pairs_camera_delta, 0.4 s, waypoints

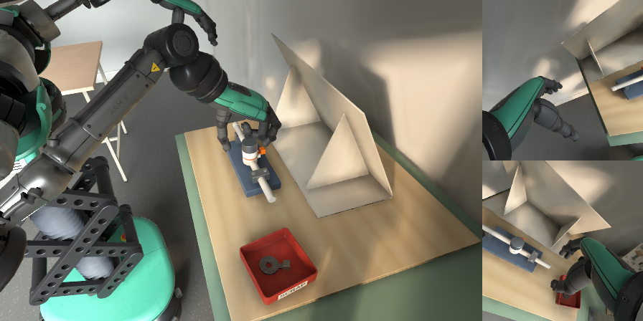R 9 -37 534, 3 74 67, 96 -21 18, 58, tips 15 10 124, 24 83 126, 6 83 126, -10 40 66, -21 39 59. L -127 -309 754, 4 74 67, -89 34 -31, 96, tips 15 12 123, 21 -106 124, 4 -106 125, -13 -107 122, -28 -104 102. Camera 533, -5 -74 -67

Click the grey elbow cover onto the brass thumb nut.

R: position x=-1 y=+2 z=-10 rotation rx=-0.4 ry=+0.0 rz=+0.1 grip=+1 thumb thumb_x=+0 thumb_y=+0 thumb_z=+0 index index_x=+0 index_y=+0 index_z=+0 middle middle_x=+0 middle_y=+0 middle_z=+0 little little_x=+0 little_y=+0 little_z=-1 | L: position x=+0 y=+0 z=+0
